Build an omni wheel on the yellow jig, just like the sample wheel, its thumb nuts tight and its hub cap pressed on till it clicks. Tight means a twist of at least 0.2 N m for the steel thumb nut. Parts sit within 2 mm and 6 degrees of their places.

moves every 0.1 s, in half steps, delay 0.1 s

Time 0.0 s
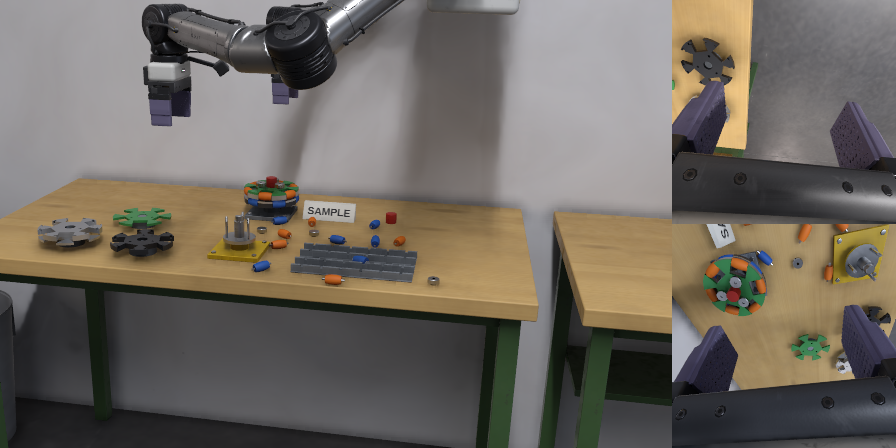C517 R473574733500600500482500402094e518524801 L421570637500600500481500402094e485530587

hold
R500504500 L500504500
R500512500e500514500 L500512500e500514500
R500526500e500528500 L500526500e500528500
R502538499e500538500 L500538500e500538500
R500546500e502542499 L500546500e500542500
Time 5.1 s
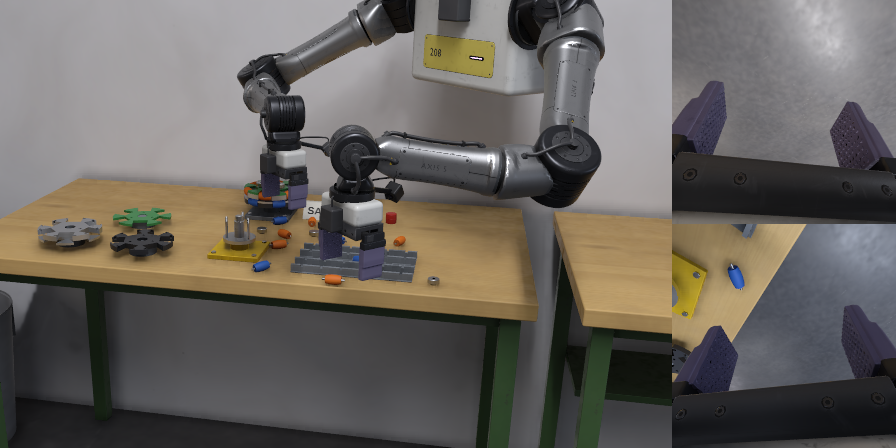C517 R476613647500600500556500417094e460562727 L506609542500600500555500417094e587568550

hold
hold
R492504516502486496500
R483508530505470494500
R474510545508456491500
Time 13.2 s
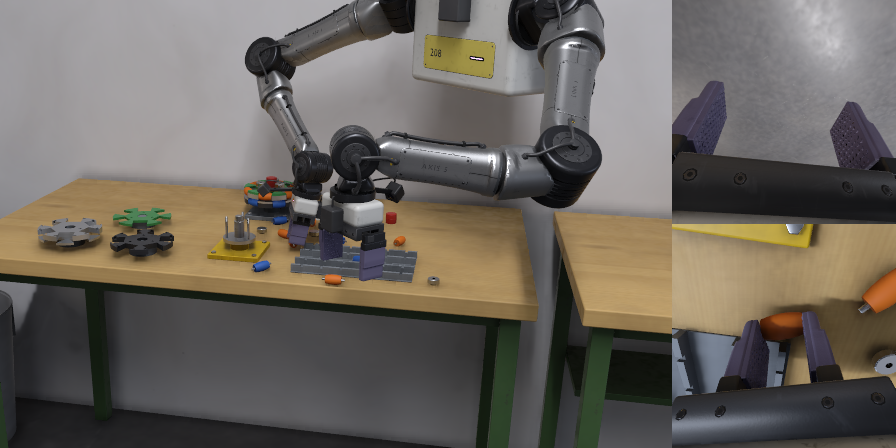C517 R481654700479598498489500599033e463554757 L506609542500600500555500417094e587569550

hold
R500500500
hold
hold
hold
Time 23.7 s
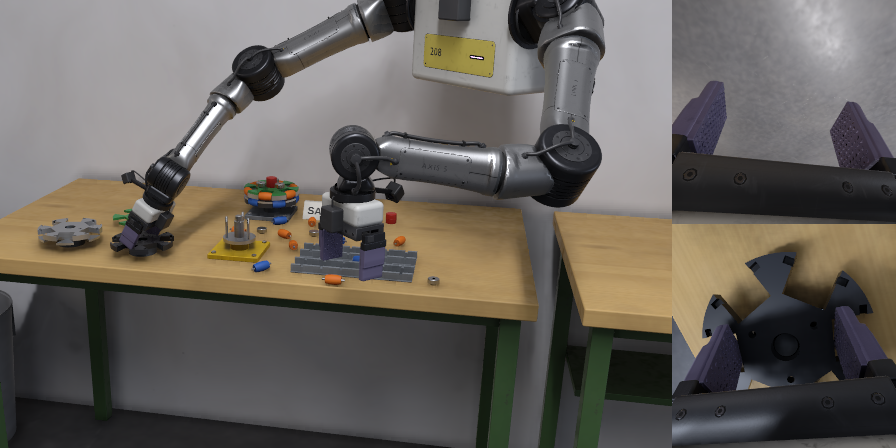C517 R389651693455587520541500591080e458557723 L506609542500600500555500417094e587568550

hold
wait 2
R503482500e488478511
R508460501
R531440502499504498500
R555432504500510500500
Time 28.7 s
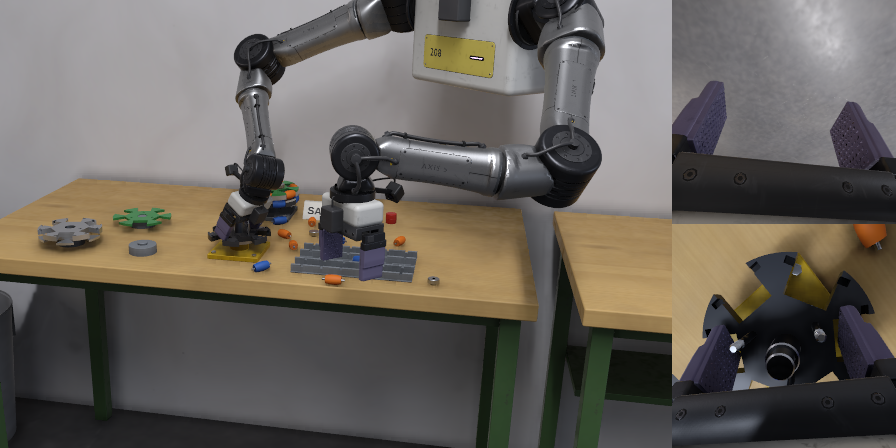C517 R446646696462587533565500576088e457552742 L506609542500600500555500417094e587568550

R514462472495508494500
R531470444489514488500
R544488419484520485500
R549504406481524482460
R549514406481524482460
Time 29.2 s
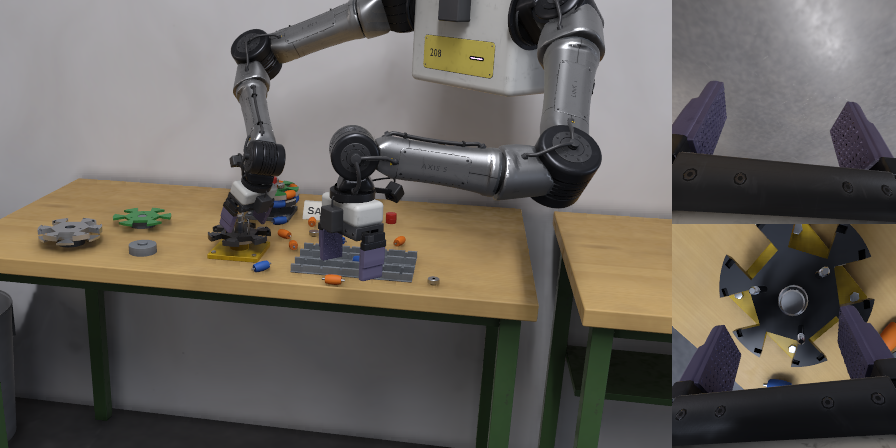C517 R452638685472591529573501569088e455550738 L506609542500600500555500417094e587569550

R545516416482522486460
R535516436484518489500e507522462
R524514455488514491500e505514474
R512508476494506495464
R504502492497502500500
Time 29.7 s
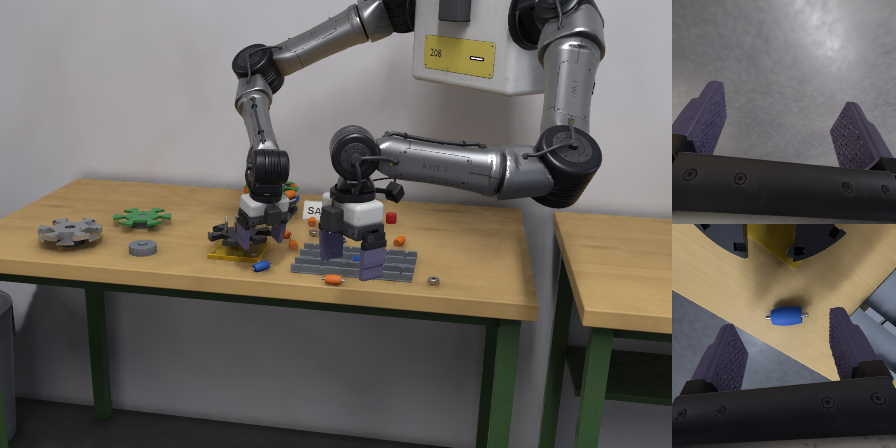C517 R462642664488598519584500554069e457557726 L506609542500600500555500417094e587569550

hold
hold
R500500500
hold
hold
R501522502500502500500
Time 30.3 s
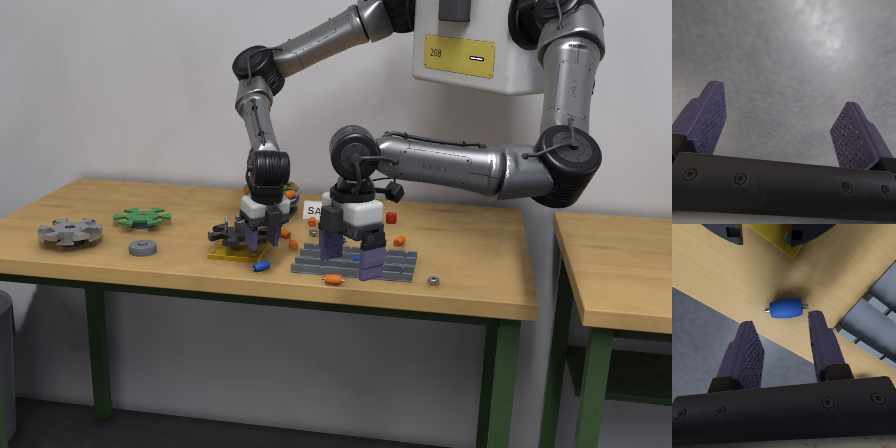C517 R463643663489598518585500553042e458557726 L506609542500600500555500417094e587569550

R500542503500504500500
R501546502
R498538501500502500500
R498530501500502500500
R501524502
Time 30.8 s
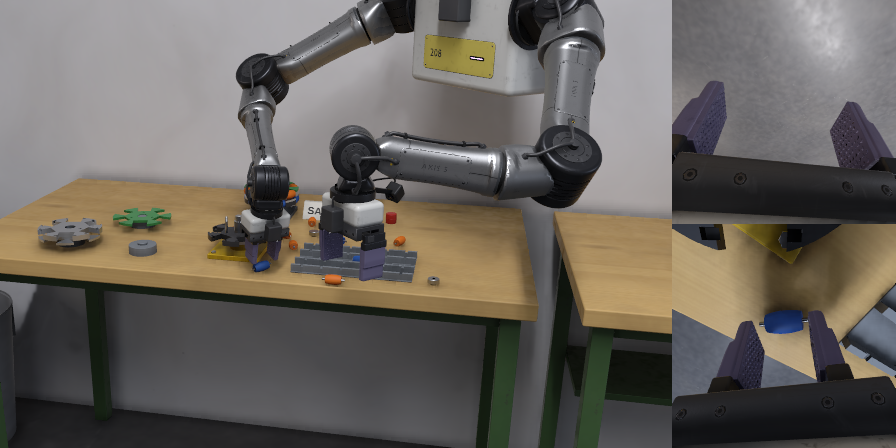C517 R463652664489598518586500551042e460562724 L506609542500600500555500417094e587569550

R500514500
R500504500
hold
R500500500500500500480
R500500500
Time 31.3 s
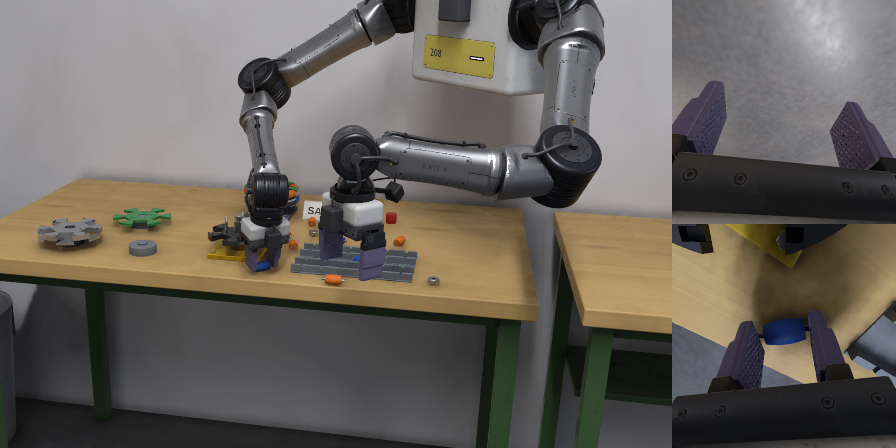C517 R463655664489598518586500550042e461564723 L506609542500600500555500417094e587569550

hold
hold
hold
hold
hold
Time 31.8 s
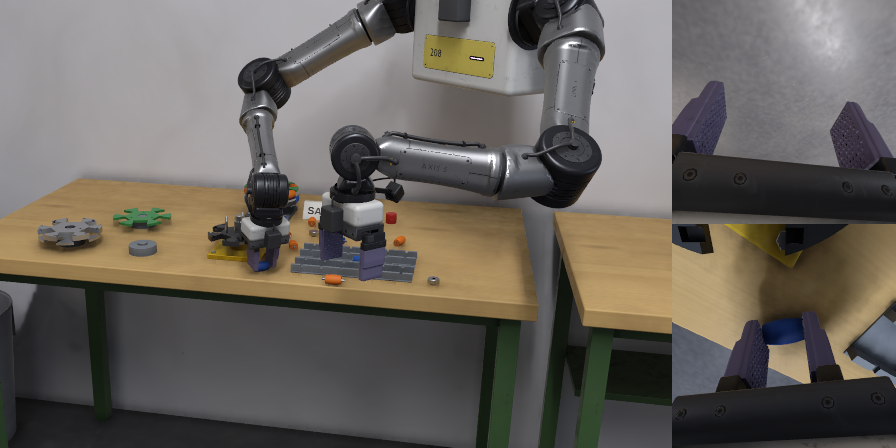C517 R463655664490598518586500550033e461564723 L506609542500600500555500417094e587569550

hold
R500484503499502498500
R495468506497504500500
R488454517493508498500
R482444526488512494500
R474442539486514491500e487454572
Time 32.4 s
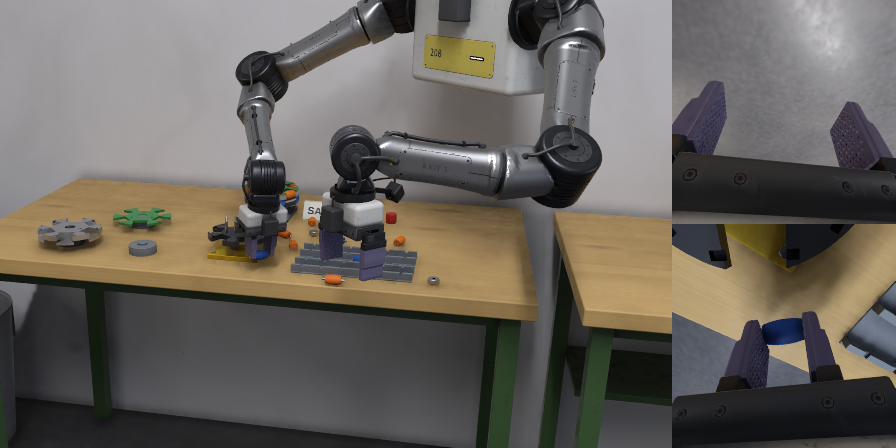C517 R461647666492599514589501546033e459560728 L506609542500600500555500417094e587569550

R470448547484516492500e492454579
R471470544485516494500
R477494540488512494500
R485512526492508496500
R489518516494506499500
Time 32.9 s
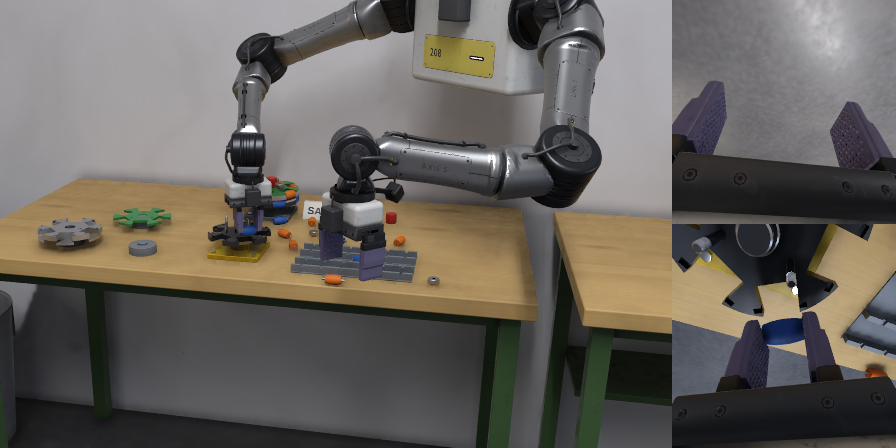C517 R454639678499600502594500534033e458551746 L506609542500600500555500417094e587568550

R495512506
hold
hold
R500500500499500498500
hold
hold
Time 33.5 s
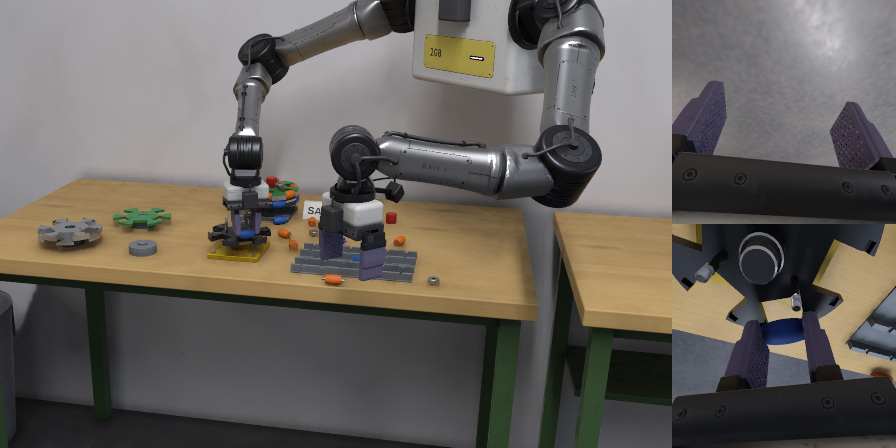C517 R453641679500600500594500533033e459552749 L506609542500600500555500417094e587568550

R500510500
R502518499
R502516499
R499510498
R497506500
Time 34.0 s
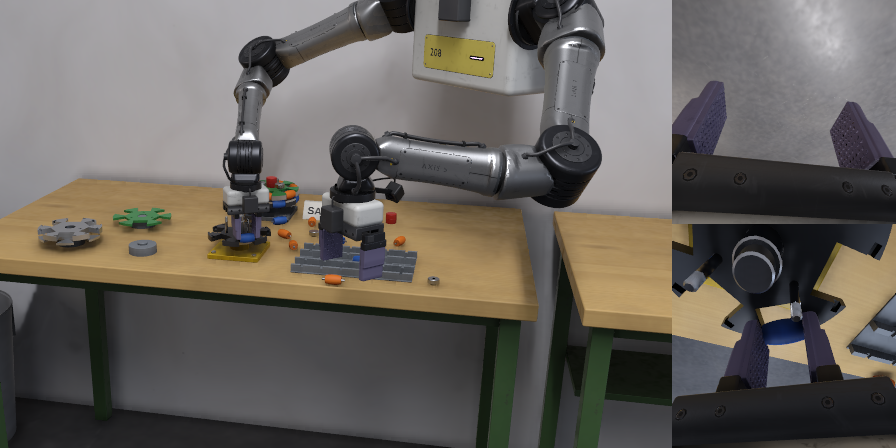C517 R453644679500600500594500533033e459554748 L506609542500600500555500417094e587568550

R500504500500502500510
R500502500500500500507
R500502500500500500500
hold
hold
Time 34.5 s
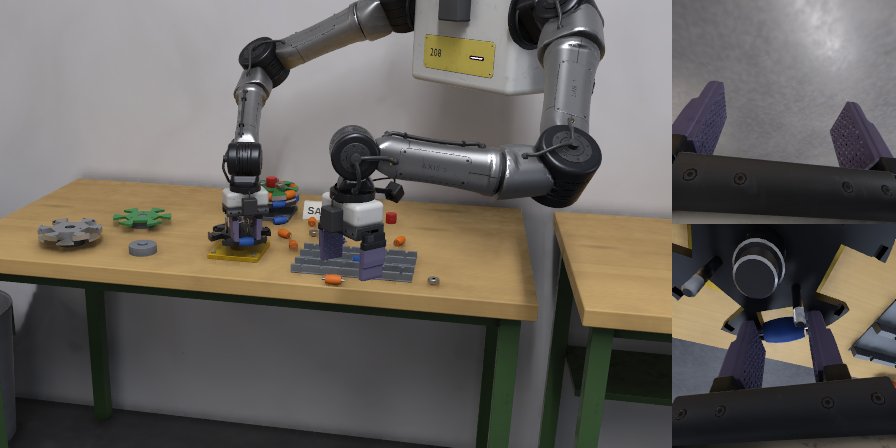C517 R453645679500600500595500532042e460554747 L506609542500600500555500417094e587568550

hold
hold
hold
R507482502
R518466507500498500503
R542466519500486500500
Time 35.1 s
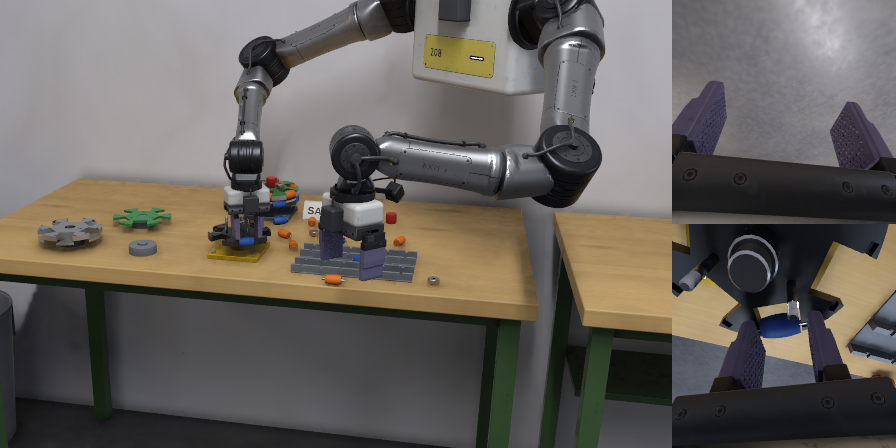C517 R454642679500600500595500532040e459553748 L506609542500600500555500417094e587568550

R572474529500472500500
R597488539500464500500
R608498544500460500500e511496532
R612506546500456500500
R612510546502456499500
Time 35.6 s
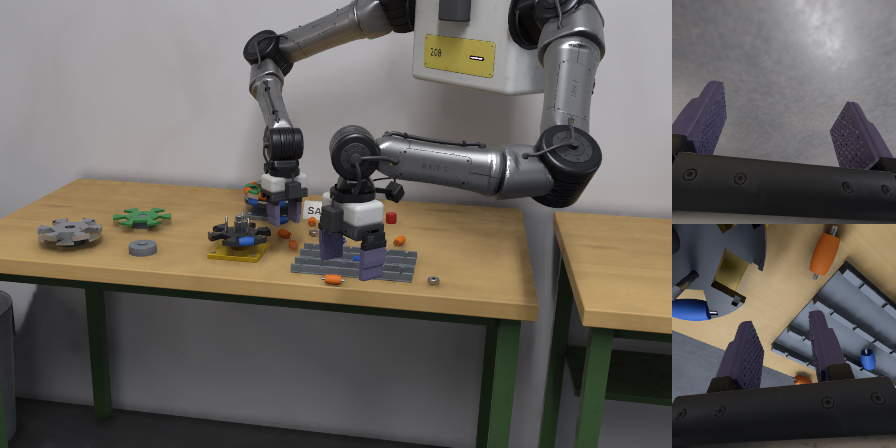C517 R477637689499600499581501559043e462551757 L506609542500600500555500417094e587568550

R615512546502458499500
R615514546500458500500
R614514545500456500500
R614514545500456500500e519536498
R605512543500460500500e520538493
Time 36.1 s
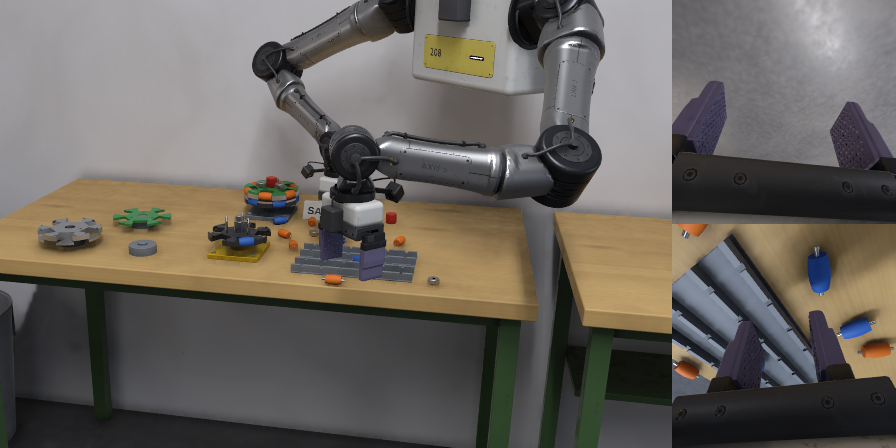C517 R508641701500600500550501587043e467557762 L506609542500600500555500417094e587568550

R594510539502464499500
R576506531502472499500
R556502521500480500500
R528502511500490500500
hold
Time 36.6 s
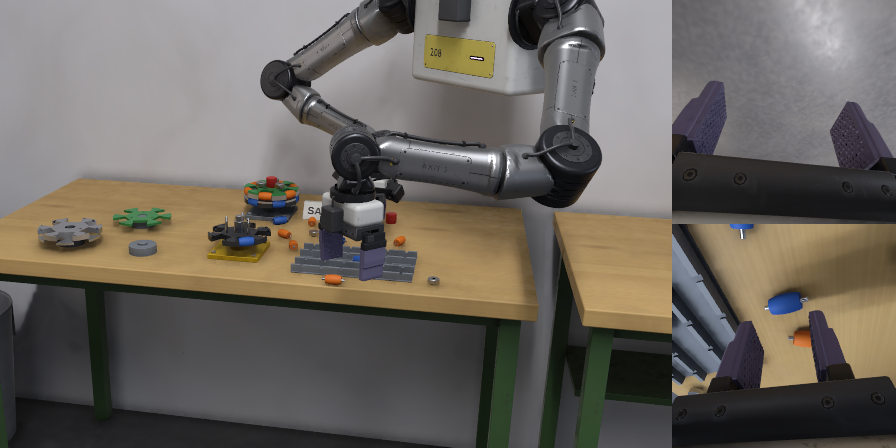C517 R529643710500600500525500597043e472567761 L506609542500600500555500417094e587568550

R500500500
hold
R500504500500498500500
R500520500500494500500
R499538498500490500500
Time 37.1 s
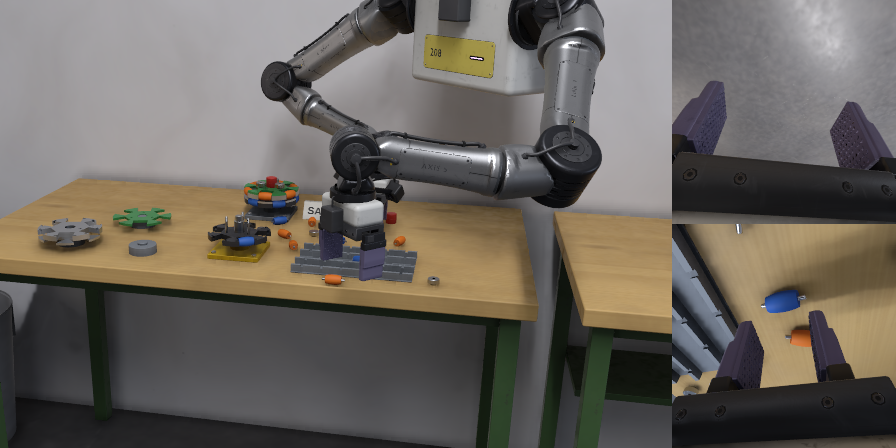C517 R530644710500600500523500597043e472567760 L506609542500600500555500417094e587568550

R499544498500488500500
R499540498500488500500
R497530500500492500500
R498522501
R500512500500498500500
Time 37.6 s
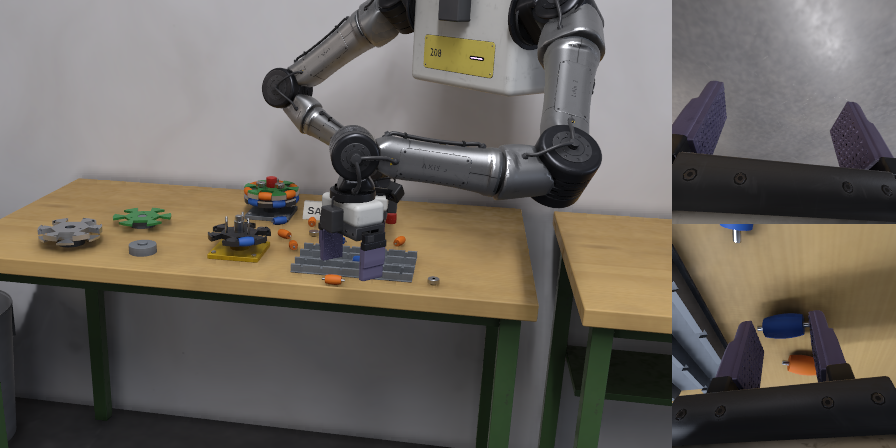C517 R529654710500600500514500599043e473571757 L506609542500600500555500417094e587568550

hold
hold
R500500500500500500479
hold
R500500500
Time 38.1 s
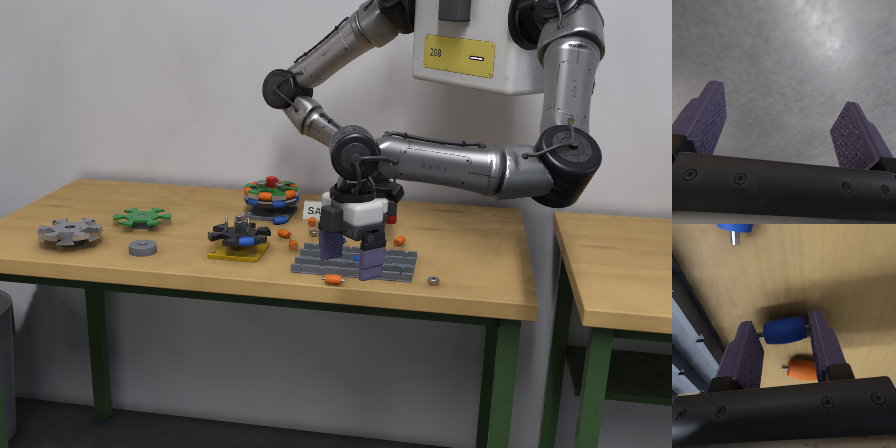C517 R529655710500600500514500599043e474571756 L506609542500600500555500417094e587568550

hold
hold
hold
hold
hold
R493484498
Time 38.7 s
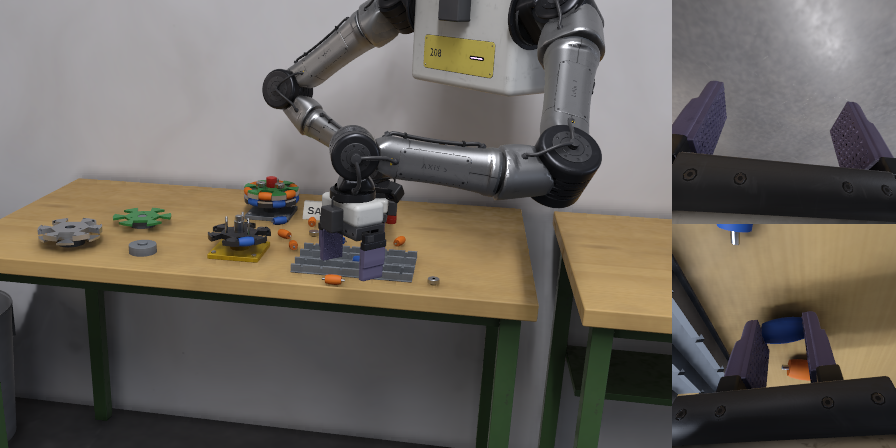C517 R529655710500600500514500599033e474571756 L506609542500600500555500417094e587568550

R484468495
R460462490e474462505
R435462484500502500500
R414464475
R401468472502504499500
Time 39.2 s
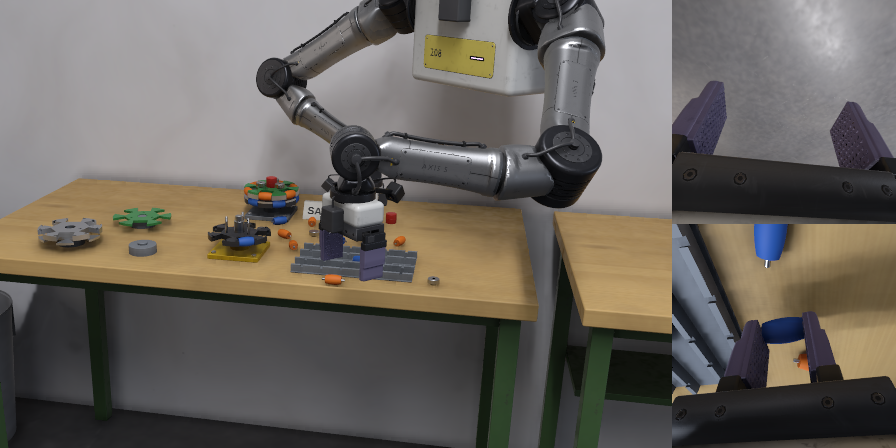C517 R521647707500600500514500599033e469564758 L506609542500600500555500417094e587569550

R394474469
R392478469500502500500
R389484469498502501500
R392488469498504501500e479456488
R394492469
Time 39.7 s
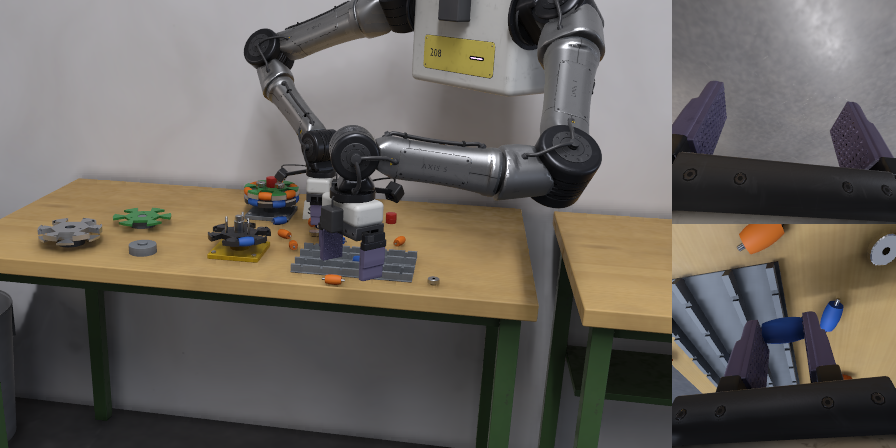C517 R492640699500600500517500599033e461548759 L506609542500600500555500417094e587569550

R401498472501502502500
R419502479
R437504482500502500500
R455506486
R468506491
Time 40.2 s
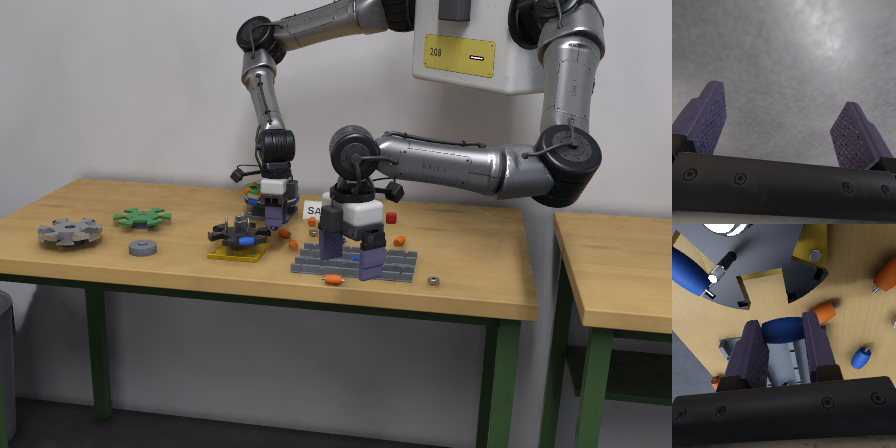C517 R468640692500600500519500598033e457542755 L506609542500600500555500417094e587568550

R484504495
hold
hold
hold
R500508500
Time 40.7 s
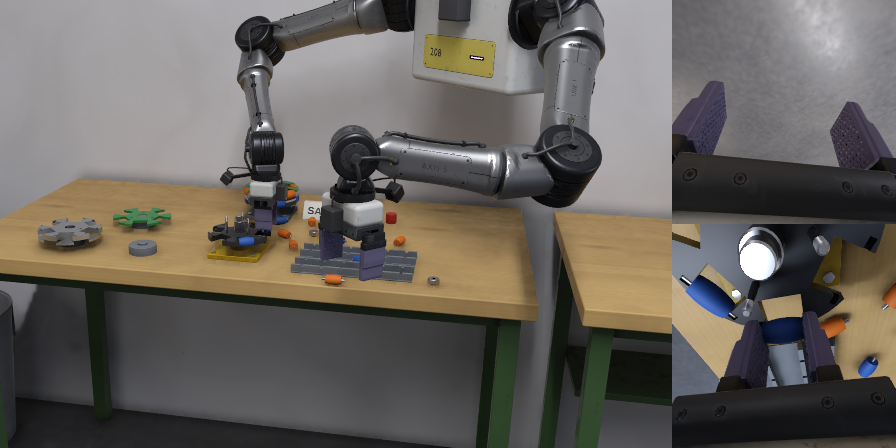C517 R464641691500600500519500598033e457542753 L506609542500600500555500417094e587568550

R500516500
R500516500
R501512502
R501508502
R500504500500500500510
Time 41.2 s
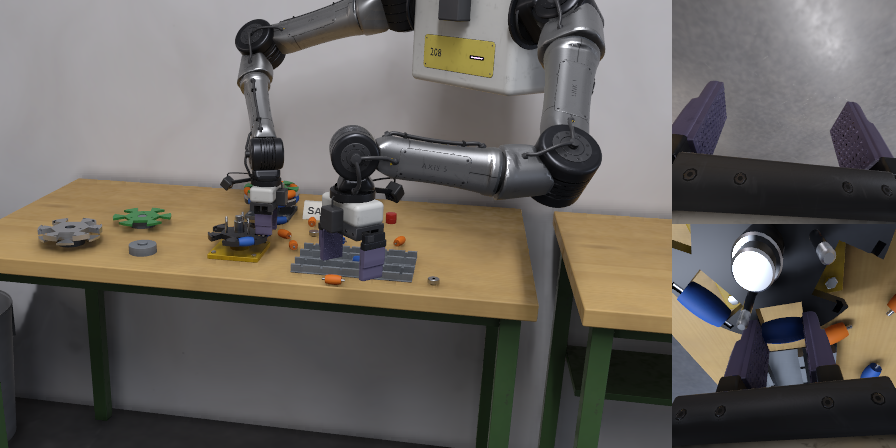C517 R464644691500600500519500598033e457544752 L506609542500600500555500417094e587568550

R500502500500500500507
R500500500
hold
hold
hold
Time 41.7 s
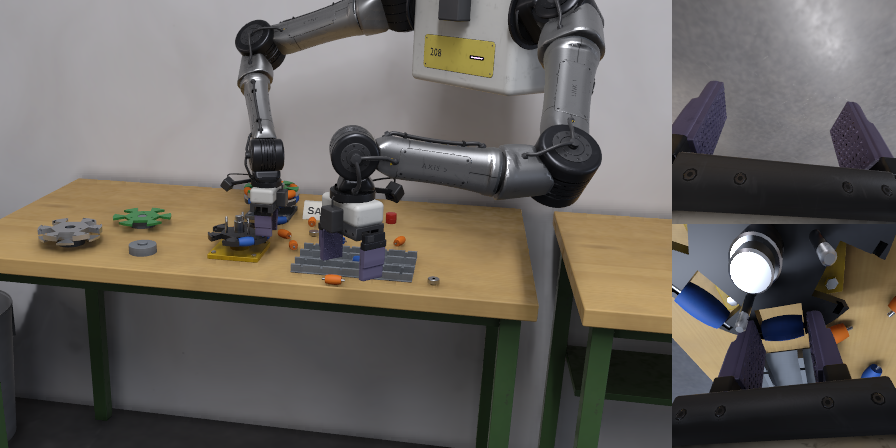C517 R464645691500600500519500598040e457544752 L506609542500600500555500417094e587568550

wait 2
R506484505
R519470516500502500503
R544472535500506500500
R570482553500510500500
R588494567500514500500e526500558
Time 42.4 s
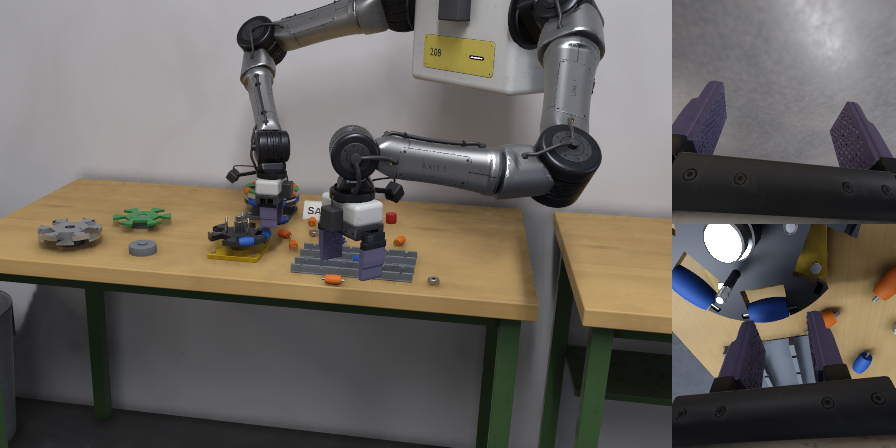C517 R469640694500600500521500598040e458542757 L506608542500600500555500417094e587568550

R595500573500516500500e530504557
R599504575502514499500
R601508577500514497500
R599510575499516498500
R598510577500516500500
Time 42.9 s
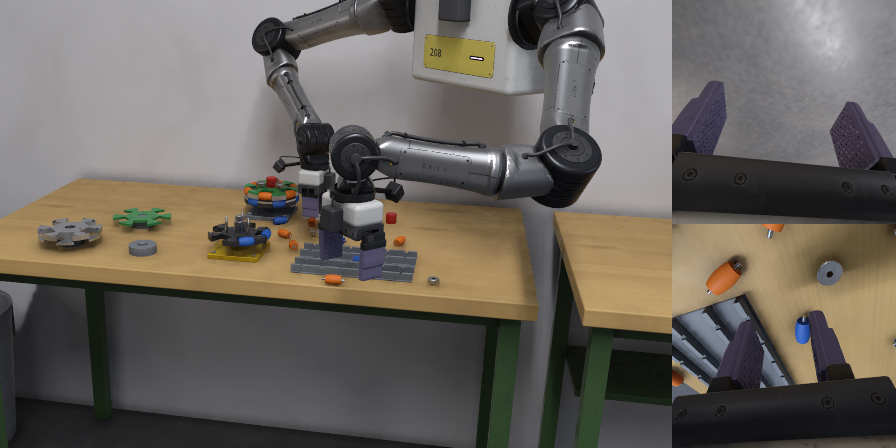C517 R494640714500600500534500594043e467544773 L506609542500600500555500417094e587568550

R598510577500514500500
R598510574500514500500
R593508570500514500500
R582506563500512500500
R564504552500510500500
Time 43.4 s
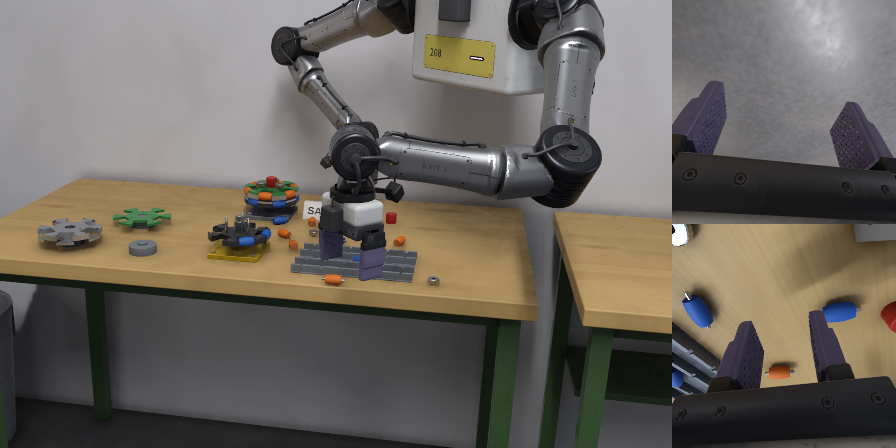C517 R521642735500600500547500588043e479547785 L506609542500600500555500417094e587568550

R548502537500508500500
R524502519
hold
R500500500
hold
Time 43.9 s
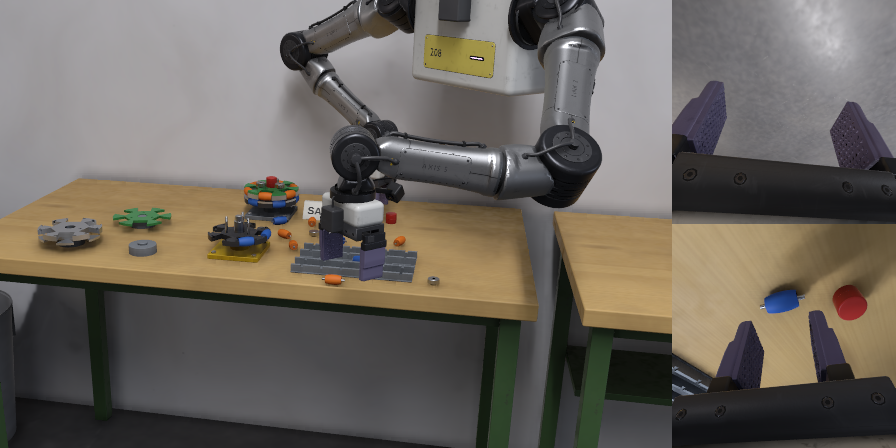C517 R532643743500600500552501585043e483549789 L506609542500600500555500417094e587568550

R500504500
R499520498502494499500
R499538498500490500500
R498544497500490500500
R499540498500490500500
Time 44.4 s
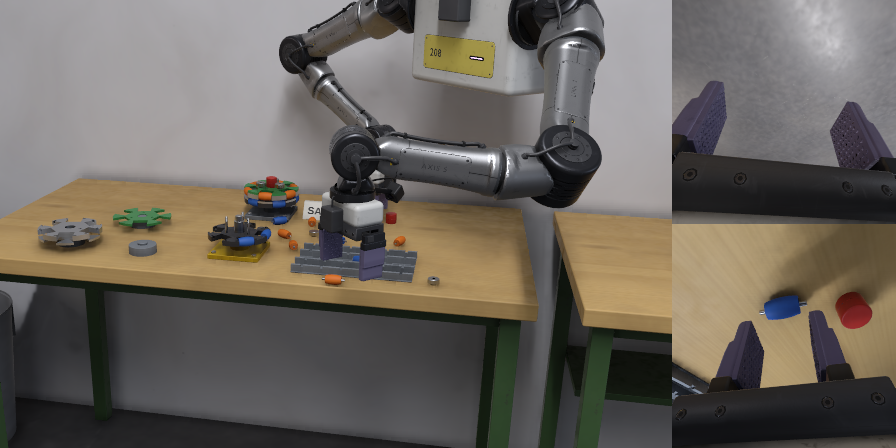C517 R531647743500600500549500587043e483552787 L506609542500600500555500417094e587568550

R499530498
R500522500500496500500
R500512500
hold
hold
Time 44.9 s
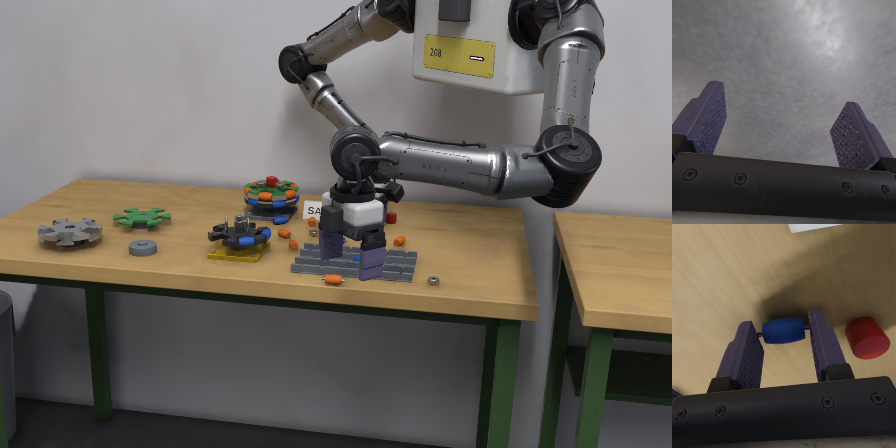C517 R531655743500600500544500590043e483557783 L506609542500600500555500417094e587568550

R501500502500500500479
hold
hold
hold
hold
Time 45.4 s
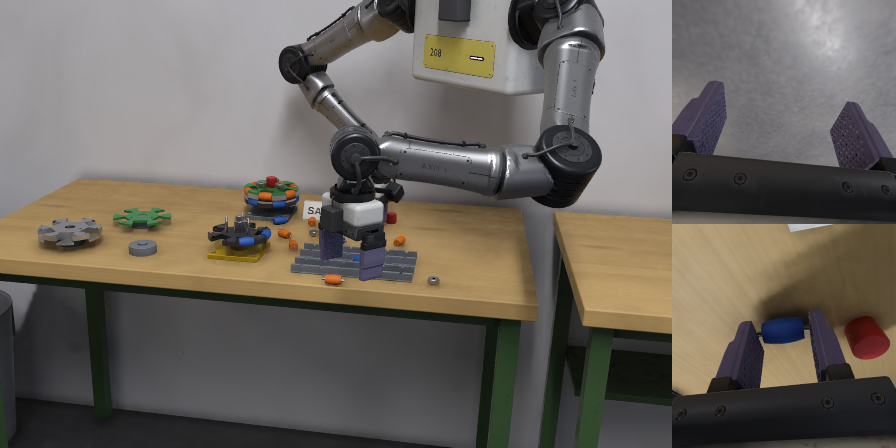C517 R532655743500600500544500590039e483557783 L506609542500600500555500417094e587568550

hold
hold
hold
R493484498
R482468493500504500500
R458462484500510500500
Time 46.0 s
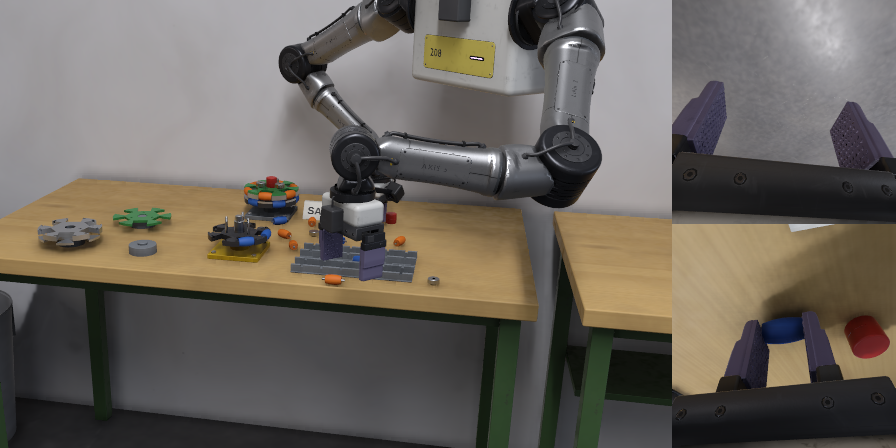C517 R531653743500600500544500590033e482556784 L506609542500600500555500417094e587568550

R434462475500518500500
R413464468500522500500
R401466462500526500500
R396470461500528500500
R394474459500526500500
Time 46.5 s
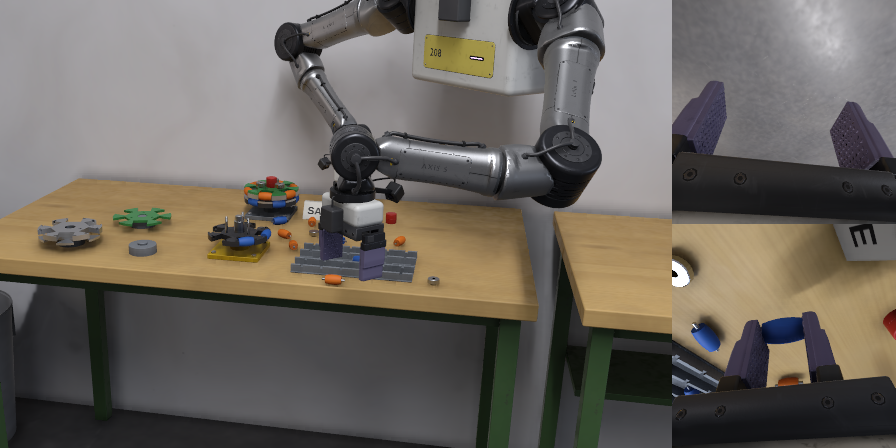C517 R512643735500600500559500581033e479543788 L506609542500600500555500417094e587568550

R393478461500526500500
R393482461500528500500
R393486461500528500500e476488478
R393490458500526500500e471492472
R392494456498526501500e472500466
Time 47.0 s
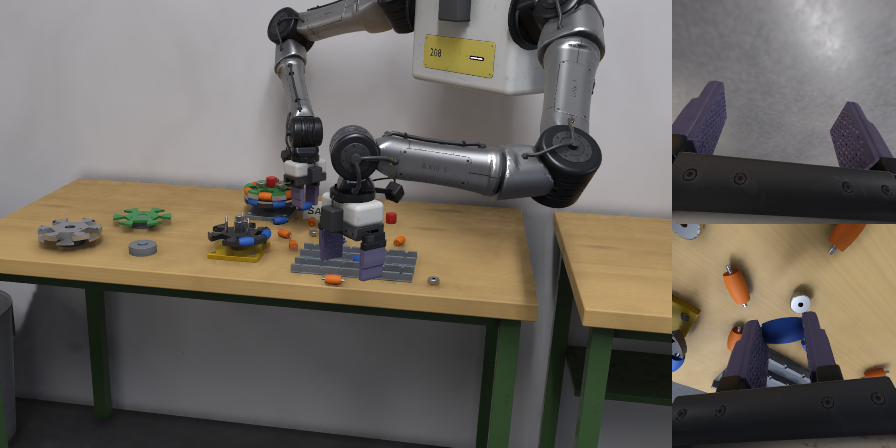C517 R483638724500600500578500563033e474537785 L506609542500600500555500417094e587568550

R393498458500526503500
R397504463501526502500
R402508463500524500500
R420512470500520500500
R438512477500516500500
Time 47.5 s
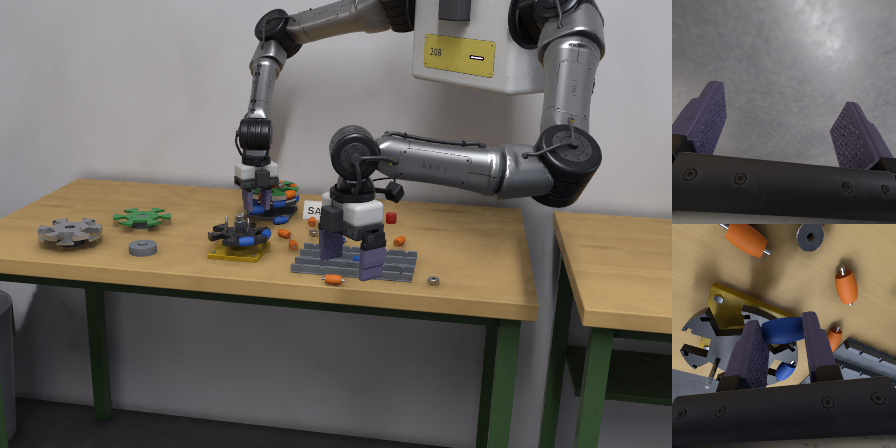C517 R454638713500600500591500542033e467539775 L506609542500600500555500417094e587568550

R457512482500512500500
R469510488500508503500
R484506495500504503500
R496502498500502500500
hold
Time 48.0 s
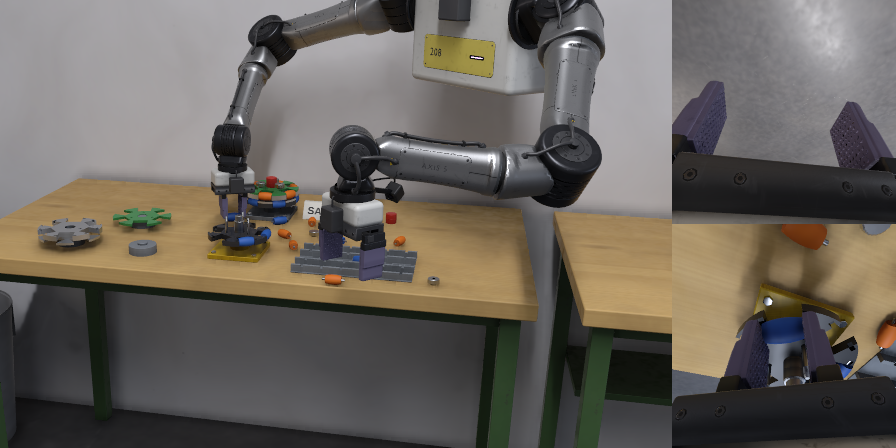C517 R443641709500600500595501533033e464542768 L506609542500600500555500417094e587568550

hold
R501508502500504500500
R501516502500506500500
R502516499500504500500
R499512498
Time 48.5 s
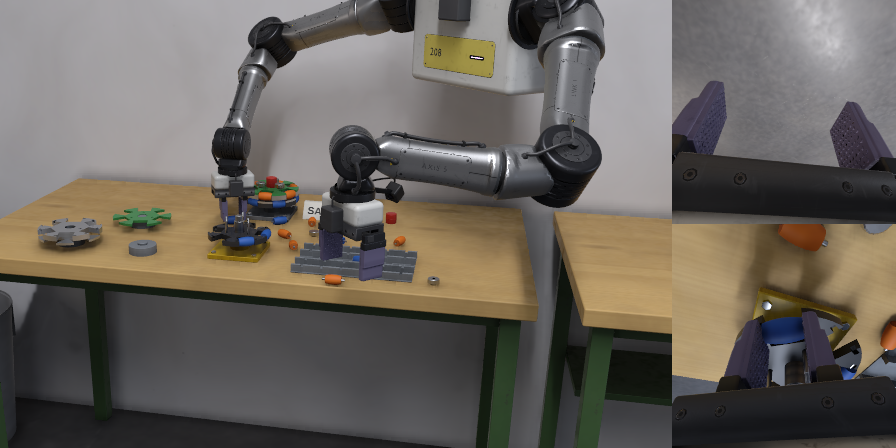C517 R443643709500600500596500530033e464543768 L506609542500600500555500417094e587568550

R500508500
R501504502500500500510
R501504502500500500507
hold
hold
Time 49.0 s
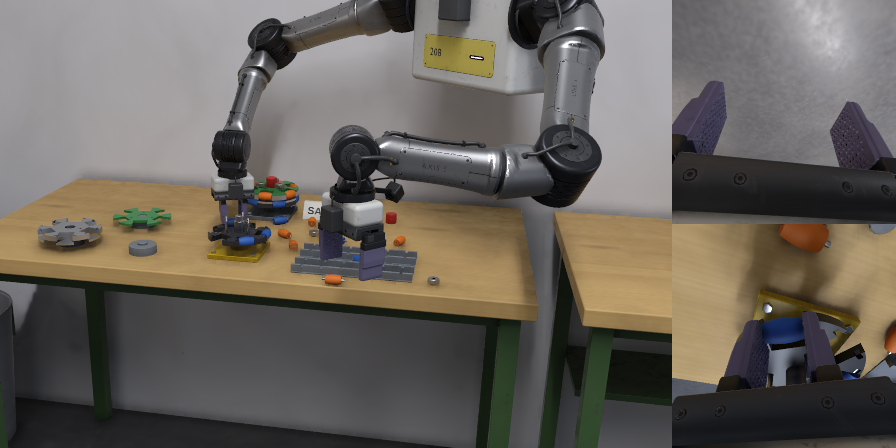C517 R443644709499600500596501529033e464544767 L506609542500600500555500417094e587568550

hold
hold
hold
R500502500
hold
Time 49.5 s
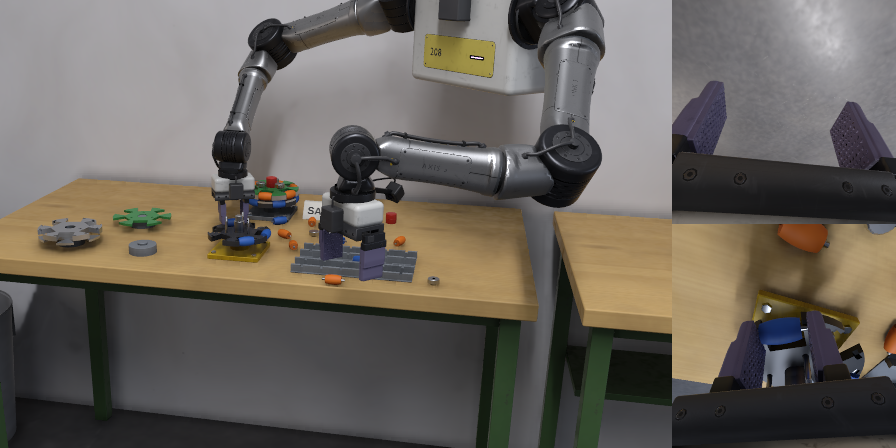C517 R443644709500600500596500529040e464544767 L506609542500600500555500417094e587568550

R500502500
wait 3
R500498500
R500492500
R500486500
R500486500
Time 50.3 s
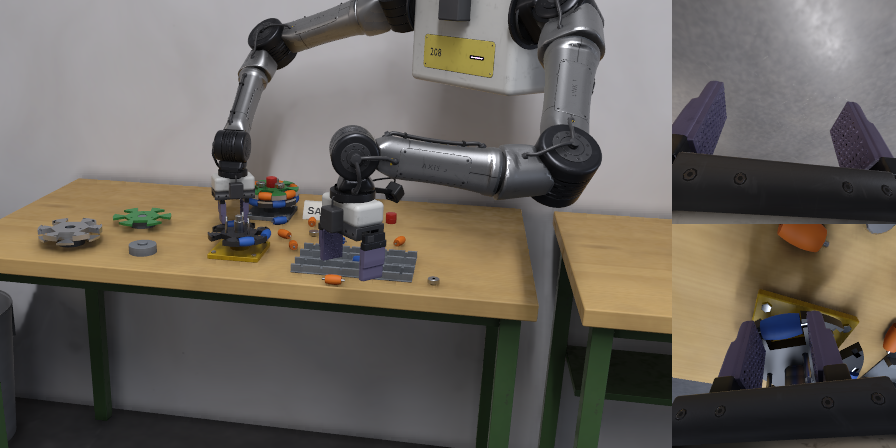C517 R443644709500600500596500529040e464544767 L506609542500600500555500417094e587568550

R500492500e497488502
hold
R500498500
hold
R501498502500502500503
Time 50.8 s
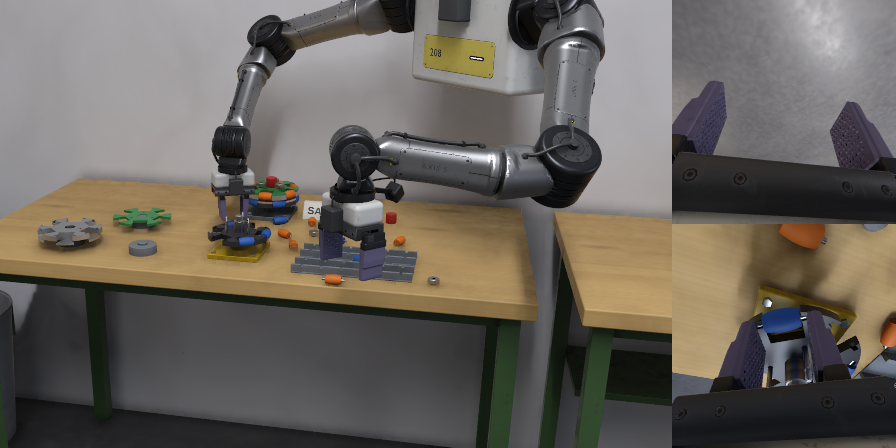C517 R443641709500600500596500529040e463542768 L506609542500600500555500417094e587569550

R510484500500506500500
R523468500500512500500
R544452502500518500500
R564446502500524500500
R590458503500530500500
